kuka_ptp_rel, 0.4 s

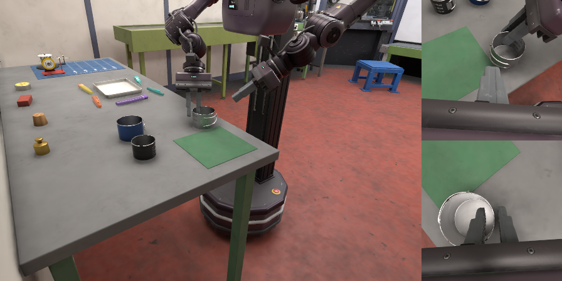R joints 57 -9 -68 62 -57 -41 -105, 508 234 42, 28 41 -87, 82 -57 0, 17. L joints 43 108 -81 126 -6 9 -110, 423 336 108, 63 -45 -64, -58 -81 0, 0. Torso joints 760. Camera 925 869 364, -53 -69 -48, -80 60 3

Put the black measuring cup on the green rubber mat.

R: PTP_REL {A1 -0.74, A2 0.10, A3 1.33, A4 0.65, A5 -0.63, A6 -1.18, A7 -0.56}
R: GRIP(26.1)
L: PTP_REL {A1 0.30, A2 -1.01, A3 0.92, A4 -0.51, A5 -1.35, A6 -1.02, A7 0.72}
L: GRIP(14.0)
